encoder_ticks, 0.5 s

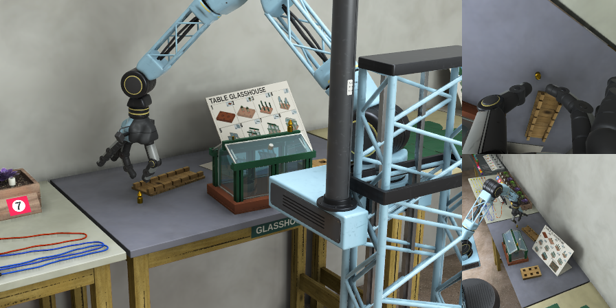R joints -21 39 16 99 -16 41 18, 650 383 95, 5 2 -100, 88 46 5, 26, tips 0 -26 176, 30 125 157, 0 23 178, -30 125 157. Torso joints 470. Base. Camera -1212 1128 792, 83 -47 -31, -50 -87 -1
1807,2491,2234,3172,1866,2520,2252,26,0,-26,176,30,125,157,0,23,178,-30,125,157,470,0,0,2048

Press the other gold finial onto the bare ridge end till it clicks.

1804,2501,2228,3179,1862,2499,2257,26,0,-26,176,30,125,157,0,24,178,-30,124,156,470,0,0,2048
